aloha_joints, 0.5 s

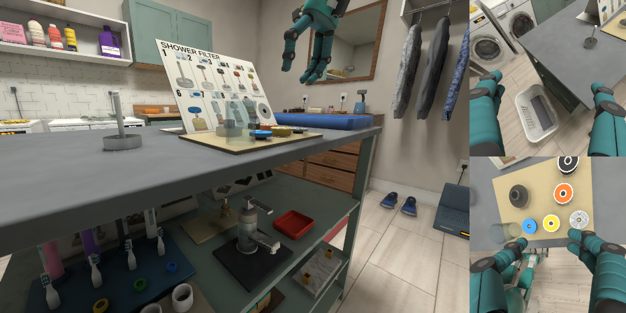R joints 39 104 11 99 114 -92 114, 463 -407 1032, 22 24 -95, 3 -97 -24, 59, tips 0 -39 145, 12 37 146, -12 37 146. L joints 19 91 63 135 103 -82 106, 399 287 1136, 72 -33 -61, -55 -81 -21, 126, tips 0 75 145, 12 -74 147, -12 -74 147. Torso joints 383. Base. Head -33 15. Camera 174 -51 955, 81 -53 -26, -55 -84 0
[0.331, 1.589, 1.092, 2.351, 1.794, -1.433, 1.856, 1.00, 0.000, 0.075, 0.145, 0.012, -0.074, 0.147, -0.012, -0.074, 0.147, 0.685, 1.815, 0.191, 1.736, 1.994, -1.608, 1.998, 0.47, 0.000, -0.039, 0.145, 0.012, 0.037, 0.146, -0.012, 0.037, 0.146, 0.383, 0.000, 0.000, 0.000, -0.579, 0.262]

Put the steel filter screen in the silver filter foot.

[0.332, 1.592, 1.093, 2.350, 1.795, -1.433, 1.857, 1.00, 0.000, 0.075, 0.145, 0.012, -0.074, 0.147, -0.012, -0.074, 0.147, 0.198, 2.233, 0.188, 1.582, 2.251, -1.294, 2.012, 0.47, 0.000, -0.039, 0.145, 0.012, 0.038, 0.147, -0.012, 0.038, 0.147, 0.383, 0.000, 0.000, 0.000, -0.576, 0.262]
